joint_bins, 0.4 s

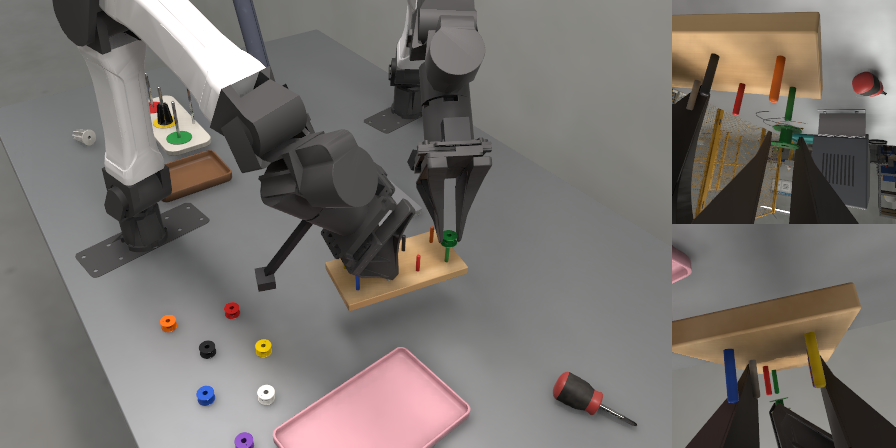R joints 8 5 112 32 47 -48, 421 -152 108, 27 73 -62, -93 35 1, 44. L joints 45 30 73 28 95 1, 466 -84 144, 59 -47 -65, 64 76 4, 19. Camera 790 -563 616, -57 52 -63, 67 74 0

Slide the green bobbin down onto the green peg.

128 128 128 128 128 128 115 128 134 128 128 128 128 31
